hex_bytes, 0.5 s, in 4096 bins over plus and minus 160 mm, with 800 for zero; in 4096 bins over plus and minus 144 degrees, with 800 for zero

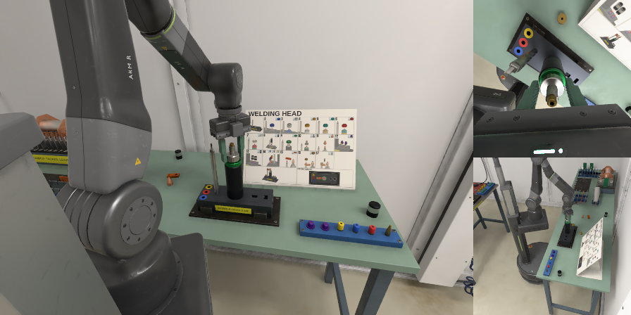R -30 299 587, -1 100 0, 87 0 49, 47. Base. Camera 504, -3 46 89, 100 6 0

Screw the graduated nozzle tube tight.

8048037FA8017FA583924800800800
